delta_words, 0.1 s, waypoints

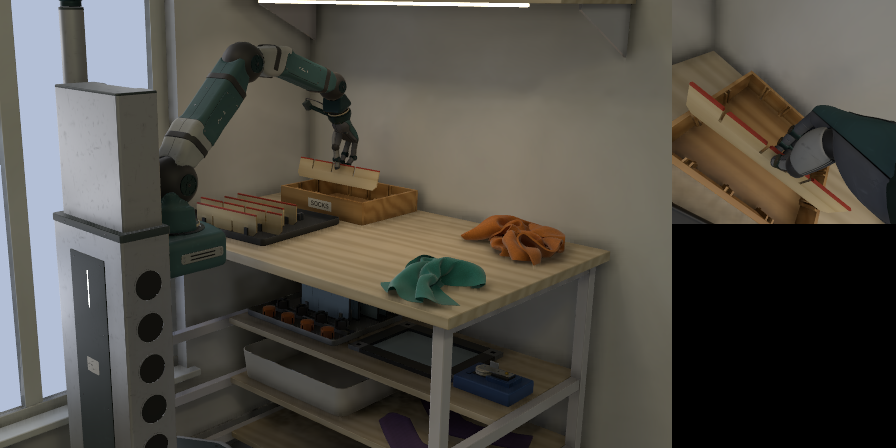R 15 455 2430, -20 97 -13, 66 23 71, 0, tips 15 38 124, 21 52 125, 4 53 124. Base. Camera 587, 0 25 97, 100 -1 0

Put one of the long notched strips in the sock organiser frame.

R right 6 down 12 away 2 tipaway 0t501510497i500492497m500497499
